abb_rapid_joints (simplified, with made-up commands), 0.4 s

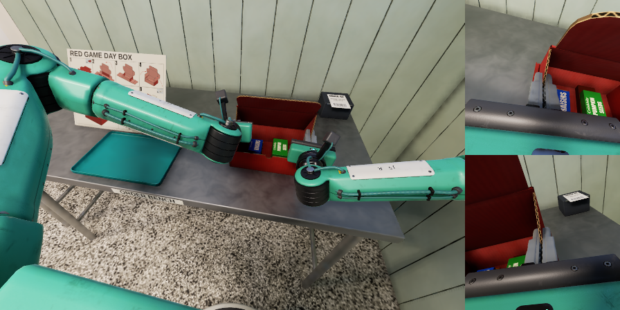R joints 92 33 -112 123 -6 -94 110, 636 -115 135, 100 -6 -6, -7 -100 -3, 2. L joints 105 34 -113 124 25 -82 109, 632 109 145, 92 2 -40, 3 -100 4, 2. Torso joints 484. Base. Head 12 44. Camera 136 17 499, 70 15 -70, 21 -98 0
T_ROB_R: MoveAbsJ [91.8,33.0,-111.7,123.2,-5.6,-94.0,110.3], v10, fine, tool0;
T_ROB_R: g_MoveTo 2.1;
T_ROB_L: MoveAbsJ [105.4,33.5,-112.7,124.4,24.7,-81.7,109.2], v10, fine, tool0;
T_ROB_L: g_MoveTo 2.1;
Set_torso [483.9];
Set_base [0.0,0.0,0.0];
Set_head [11.9,44.0];

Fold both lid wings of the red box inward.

T_ROB_R: MoveAbsJ [90.8,32.4,-113.2,122.7,-9.3,-95.8,111.1], v20, fine, tool0;
T_ROB_R: g_MoveTo 0.0;
T_ROB_L: MoveAbsJ [105.0,33.9,-114.6,126.3,20.5,-82.5,110.1], v30, fine, tool0;
T_ROB_L: g_MoveTo 25.7;
Set_torso [485.9];
Set_base [-0.1,0.0,0.0];
Set_head [12.0,44.0];
